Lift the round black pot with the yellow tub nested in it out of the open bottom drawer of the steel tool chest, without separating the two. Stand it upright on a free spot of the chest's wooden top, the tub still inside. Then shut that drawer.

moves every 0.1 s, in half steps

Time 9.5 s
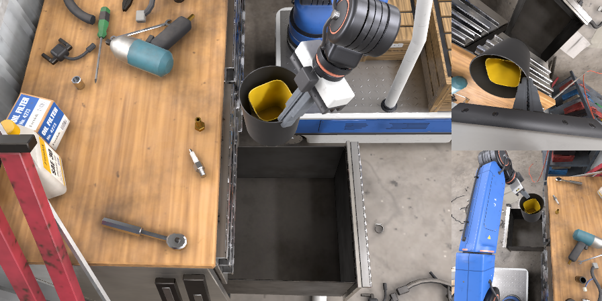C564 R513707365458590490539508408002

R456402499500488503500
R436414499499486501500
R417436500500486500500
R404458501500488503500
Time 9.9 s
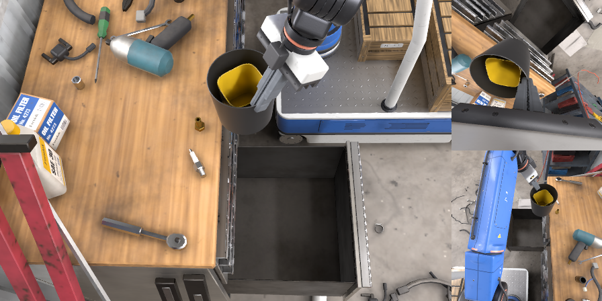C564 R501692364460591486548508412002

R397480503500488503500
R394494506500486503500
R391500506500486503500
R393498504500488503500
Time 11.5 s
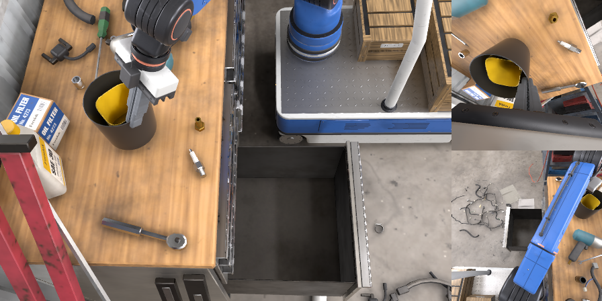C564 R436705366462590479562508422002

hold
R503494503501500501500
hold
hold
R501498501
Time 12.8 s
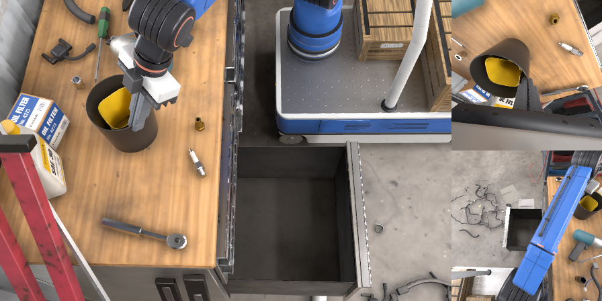C564 R437709366462590480562509422002

R501494501
hold
hold
hold
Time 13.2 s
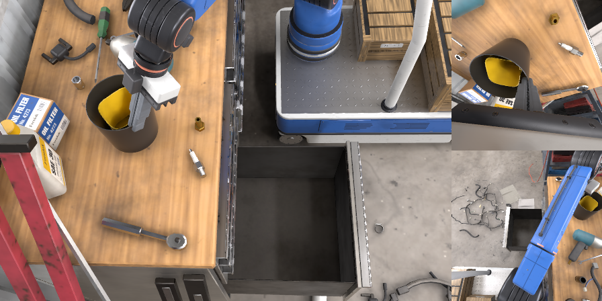C564 R436709366462590480562508422002

hold
hold
R501494501500500500522
hold
hold
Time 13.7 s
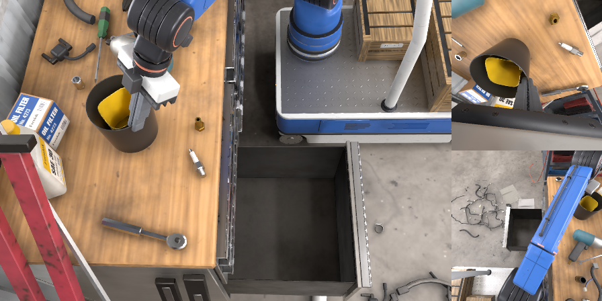C564 R436709366462590480562508422007

hold
R503496503
hold
R503488503
R506468503
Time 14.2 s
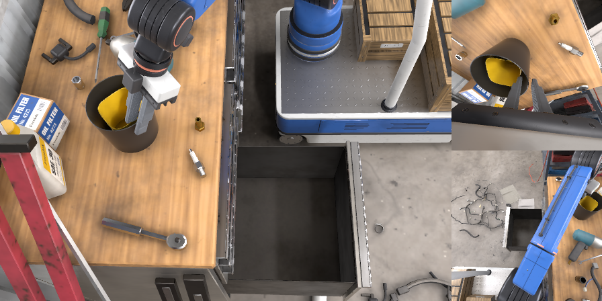C564 R436708366462590480562508422024

R516448504
R538436504
R562438502
R589464497
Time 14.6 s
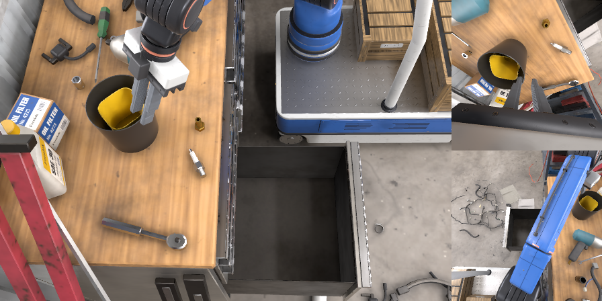C564 R444697366462590480562508422024

R605492493500502500500
R612506492500504500500
R613508493500506500500
R613508493499508499500
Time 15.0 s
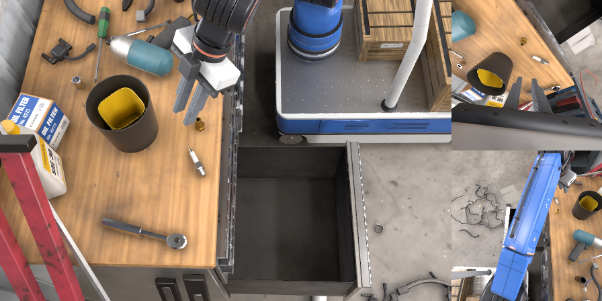C564 R467698364461590481559509420024

R612512492499510499500
R610518493500512500500
R607528493500514500500
R603538492497512500500
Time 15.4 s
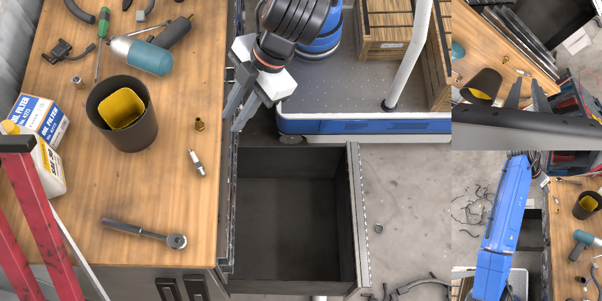C564 R490702362459590484552509415024

R600548492497512500500
R593556493499512499500
R589566492499512499497
R582572493499514501497
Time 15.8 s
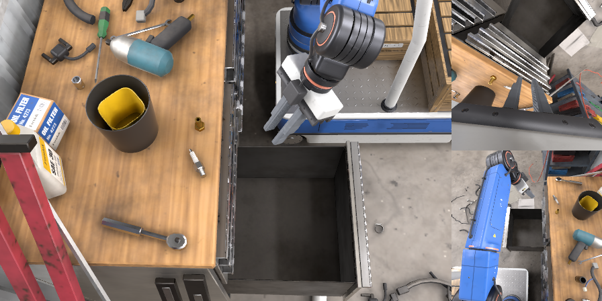C564 R510715359456589486543508410024

R576578493499514501500
R571582493499512499500
R566584495499512499497
R564586495497512500500
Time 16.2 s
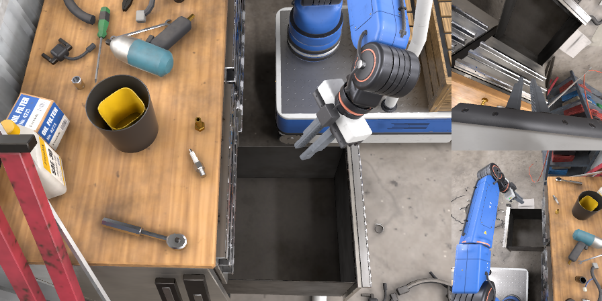C564 R525734357454588490534507406018

R562588494499512501500
R562588494499512501500
R562590494497512500496
R562590496497512500500
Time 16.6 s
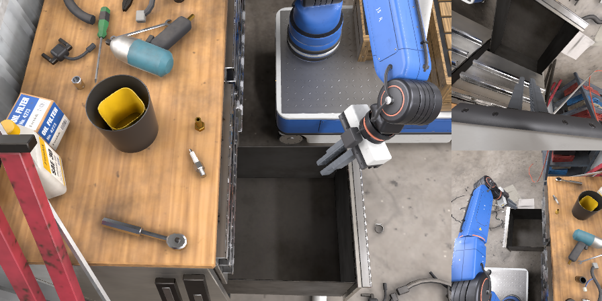C564 R538754355452587493525506403014

R562588494497514503500
R561590492497514503500
R562590494497512500496
R561588495497512500500
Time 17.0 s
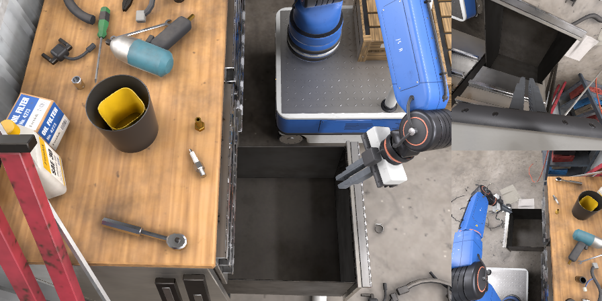C564 R550772354450586496516505401010

R561588495497512503500
R562588494497512503500
R562590494496512501500
R561590495496512501500
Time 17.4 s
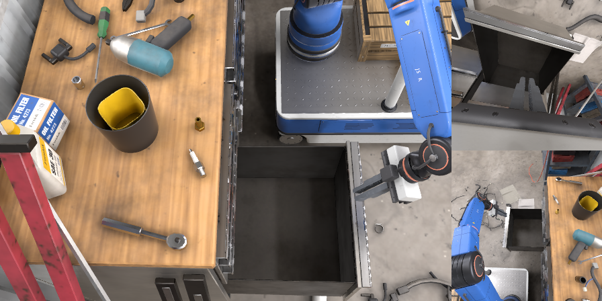C564 R565794352447585499505502400010

R558590495497512503497
R559590494499510501500
R555592492499508501500
R552594495497506500500
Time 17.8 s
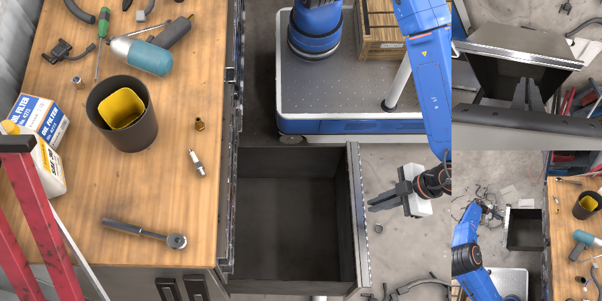C564 R577815350445584502497501400004

R547598495497504500500
R541600495
R534602497
R518604498
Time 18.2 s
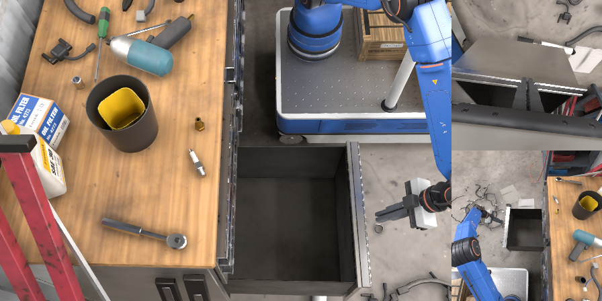C564 R586837348445583503495500400004

R500602500
R473590502
R453566502
R446534503
